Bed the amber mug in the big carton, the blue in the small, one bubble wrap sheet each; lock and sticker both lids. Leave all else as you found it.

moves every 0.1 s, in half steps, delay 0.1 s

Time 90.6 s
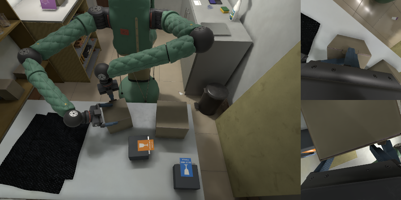C556 R452692357583541537465489593110e323648430 L445690381503600494594500535000e564601408

L502492500
L502504501
L501514504496500499500
L501516504491500498500
L502522501491500496500
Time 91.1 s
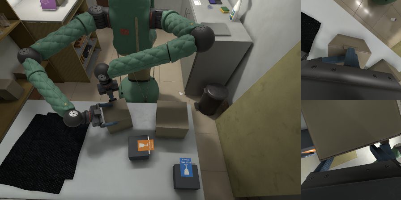C556 R452692357583541537465489593110e323648430 L445689381503600492594500535000e563600409

L504520499488500495500
L503510497480500493500
L502502500470500489500
L502504500466500488500
L502502500464500486500
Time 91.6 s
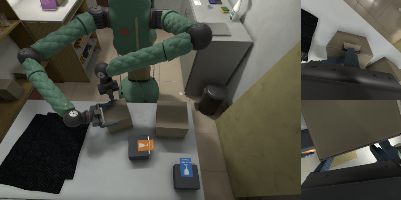C556 R452692357583541537465489593110e323648430 L445693381510596474594500535000e556594409

L502502500464500486500e447470501
L504500499466500488500
L503500497477500491500
L505498497486500495500
L505496495
